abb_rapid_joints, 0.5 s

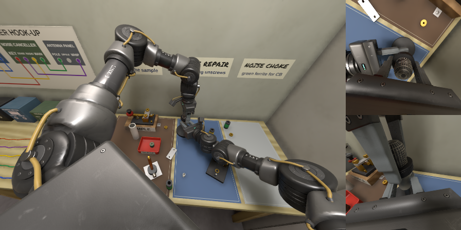R joints 71 -13 -118 66 16 -17 -94, 541 309 83, 39 88 -26, 92 -40 0, 33. L joints 110 35 -125 99 -65 13 -68, 541 306 128, 0 0 -100, 64 77 1, 54. Torso joints 739. Base. Head 39 44. Camera 114 52 619, 56 46 -69, 63 -77 0
T_ROB_R: MoveAbsJ [70.6,-13.0,-118.1,66.0,15.6,-16.8,-94.2], vmax, fine, tool0;
T_ROB_R: g_MoveTo 33.0;
T_ROB_L: MoveAbsJ [110.5,35.3,-125.0,99.4,-65.1,12.5,-67.8], vmax, fine, tool0;
T_ROB_L: g_MoveTo 53.9;
Set_torso [738.7];
Set_base [0.0,0.0,0.0];
Set_head [39.4,43.9];

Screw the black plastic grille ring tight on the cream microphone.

T_ROB_R: MoveAbsJ [70.5,-13.0,-118.1,65.7,15.6,-16.6,-94.1], vmax, fine, tool0;
T_ROB_R: g_MoveTo 0.0;
T_ROB_L: MoveAbsJ [110.6,35.5,-125.3,99.6,-64.5,12.6,-131.2], vmax, fine, tool0;
T_ROB_L: g_MoveTo 44.1;
Set_torso [739.6];
Set_base [-0.2,0.0,0.0];
